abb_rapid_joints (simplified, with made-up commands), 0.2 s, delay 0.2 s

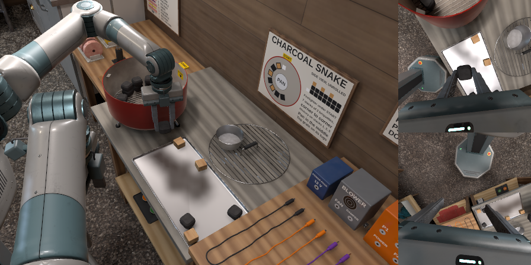R joints 113 26 -76 123 -59 98 -78, 381 -80 441, 0 0 -100, 0 100 0, 128. L joints 105 71 -107 118 94 -84 -29, 485 402 230, 1 -1 -100, 97 26 0, 43. Torso joints 676. Base. Camera 578 -454 1034, 3 72 -70, 100 -1 3
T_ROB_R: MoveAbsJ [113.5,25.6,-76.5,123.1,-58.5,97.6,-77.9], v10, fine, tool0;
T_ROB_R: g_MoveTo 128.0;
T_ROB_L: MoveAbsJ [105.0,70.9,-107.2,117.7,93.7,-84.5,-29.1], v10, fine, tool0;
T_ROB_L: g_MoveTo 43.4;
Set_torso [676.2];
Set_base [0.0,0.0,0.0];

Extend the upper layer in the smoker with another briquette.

T_ROB_R: MoveAbsJ [113.4,25.7,-76.5,123.2,-58.5,97.7,-78.0], v10, fine, tool0;
T_ROB_L: MoveAbsJ [107.7,86.4,-104.4,119.7,93.2,-92.6,-48.3], v400, fine, tool0;
T_ROB_L: g_MoveTo 34.4;
Set_base [-0.4,-0.2,0.0];
